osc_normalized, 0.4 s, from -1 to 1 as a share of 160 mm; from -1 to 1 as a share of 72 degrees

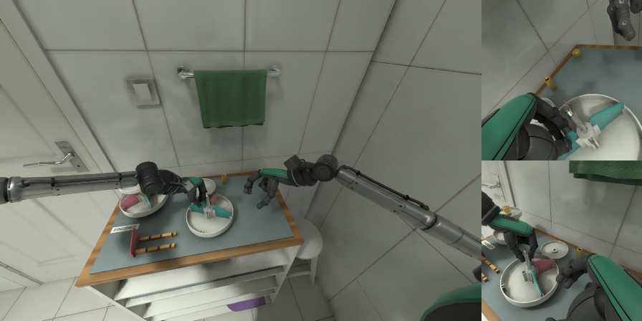R 434 -119 165, -17 55 -82, 95 31 1, 51, tips 15 14 124, 24 80 126, 6 80 126, -10 40 66, -21 39 59. L 500 57 94, -10 -14 -98, -86 52 1, 0, tips 14 -39 125, 23 -55 125, 6 -52 125, -10 -42 57, -22 -42 52. Base. Camera 113 -15 556, 79 -15 -60, -17 -98 1

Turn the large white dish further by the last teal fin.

[0.000, 0.000, 0.000, 0.000, 0.000, 0.000, -0.06, 0.000, 0.000, 0.000, 0.000, 0.000, 0.000, 0.000, 0.000, 0.000, 0.000, 0.000, 0.000, 0.000, 0.000, 0.000, 0.076, -0.074, 0.008, -0.003, -0.004, -0.370, 1.00, 0.003, -0.006, -0.004, 0.000, 0.000, 0.000, 0.000, 0.000, 0.000, 0.000, 0.000, 0.000, 0.000, 0.000, 0.000, 0.000, 0.000, 0.000]
